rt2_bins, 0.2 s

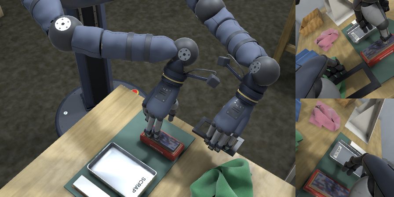R 613 39 97, -1 2 -100, 50 -87 -2, 60, tips 15 9 124, 24 85 126, 6 84 125, -10 40 66, -21 39 59. L 690 170 88, -9 -5 -99, -46 89 0, 57, tips 15 -8 124, 21 -80 126, 4 -80 126, -12 -80 122, -27 -76 109. Base. Camera 1122 -214 867, -61 25 -75, 38 93 0

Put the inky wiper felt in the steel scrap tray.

0 128 128 115 128 128 128 121 128 130 128 128 126 128 128 126 128 128 128 128 128 128 128 128 128 128 128 128 128 146 128 128 128 128 128 128 128 128 128 128 128 128 128 128 128 128 128 128
